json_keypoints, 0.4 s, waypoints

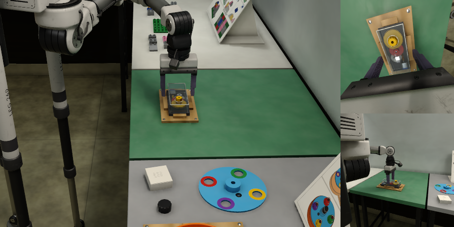R 568 102 53, 1 0 -100, -95 -32 -1, 80. Base. Camera 865 -1127 735, -22 83 -52, 96 27 2
{"arm": {"points": [566.2, 101.7, 173.5, 615.0, 118.2, 54.1, 520.1, 86.0, 52.9]}, "base": [0.0, 0.0, 0.000]}

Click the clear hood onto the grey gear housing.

{"arm": {"points": [559.9, 100.2, 250.2, 608.9, 116.7, 130.8, 513.6, 84.4, 129.6]}}
